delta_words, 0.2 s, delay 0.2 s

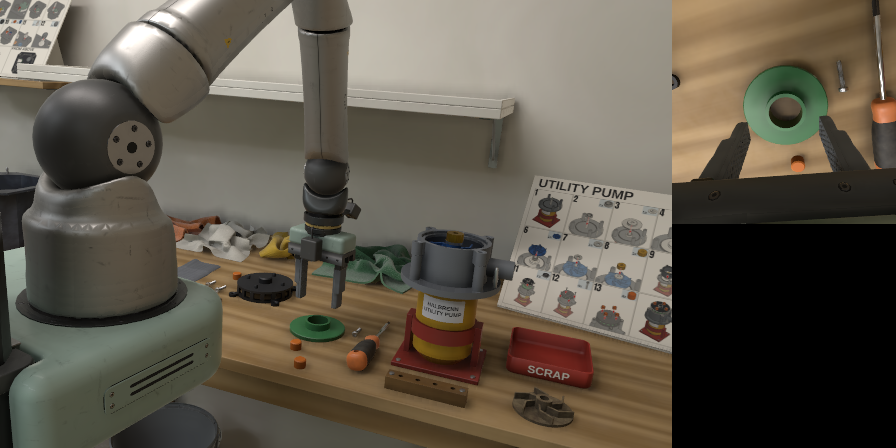R -6 381 953, 0 100 0, 86 0 -51, 64. Base. Camera 448, 2 25 97, 100 -7 0

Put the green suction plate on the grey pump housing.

R right 1 down 5 ccw 1 B500500500
